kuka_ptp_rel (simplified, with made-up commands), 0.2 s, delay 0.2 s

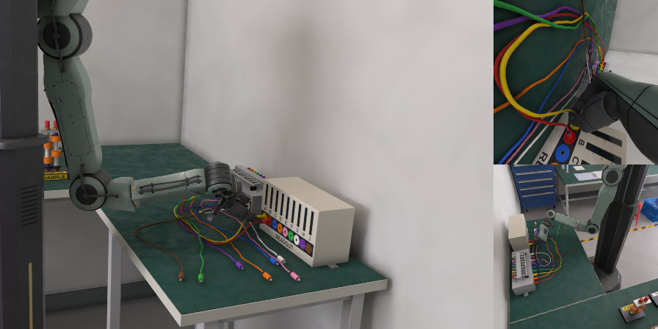R joints 56 5 101 52 -82 -137, 510 -329 46, 68 -44 -59, 46 88 -13, 0, tips 19 47 148, 24 57 149, 8 54 76, -14 52 67. Torso joints 639. Base. Camera -917 -1265 663, 80 54 -26, 58 -81 8

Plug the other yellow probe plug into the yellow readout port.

PTP_REL {A1 -0.29, A2 0.60, A3 -0.67, A4 -0.13, A5 0.23, A6 0.16}
GRIP(0.6)
SET_index({index_x 0.0, index_y -1.2, index_z -1.2})
